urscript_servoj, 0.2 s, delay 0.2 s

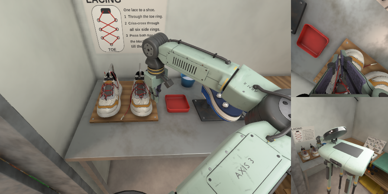R joints 81 108 -78 107 104 -95 7, 657 -207 122, 6 -9 -99, -36 93 -11, 5. Torso joints 605. Base. Head -17 41. Camera 236 -25 522, 72 -22 -66, -29 -96 0
servoj([1.4121, 1.8800, -1.3655, 1.8747, 1.8186, -1.6539, 0.1254])
rq_move(245)
set_torso([0.605])
set_base([0.000, 0.000, 0.0000])
set_head([-0.2986, 0.7216])

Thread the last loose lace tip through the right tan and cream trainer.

servoj([1.6191, 1.8445, -1.3537, 2.1012, 1.9099, -1.6157, 0.4288])
rq_move(255)
set_base([0.000, 0.000, 0.0002])
